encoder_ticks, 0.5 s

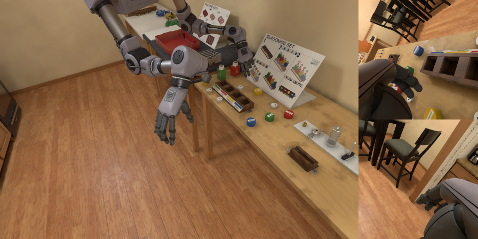R joints 31 5 74 -35 -96 85, 576 -420 323, 13 -4 -99, -2 -100 3, 96, tips 15 -12 123, 26 105 124, 5 106 125, -16 106 122, -40 102 103. L joints 0 20 90 49 -59 -75, 473 335 132, 29 14 -95, -49 87 -1, 66, tips 15 -8 124, 24 -90 126, 5 -88 125, -11 -40 66, -27 -38 59. Torso joints 779. Base. Camera 936 -798 809, -53 55 -64, 79 60 -13
2402,2100,2885,1649,961,3018,96,15,-12,123,26,105,124,5,106,125,-16,106,122,-40,102,103,2047,2275,3075,2601,1381,1194,66,15,-8,124,24,-90,126,5,-88,125,-11,-40,66,-27,-38,59,779,0,0,2048

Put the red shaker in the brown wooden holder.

2403,2100,2885,1649,961,3018,96,15,-12,123,26,105,124,5,106,125,-16,106,122,-40,102,103,1817,2413,3166,2525,1675,1698,68,15,-5,124,24,-89,126,5,-88,125,-11,-40,65,-27,-37,59,779,0,0,2048
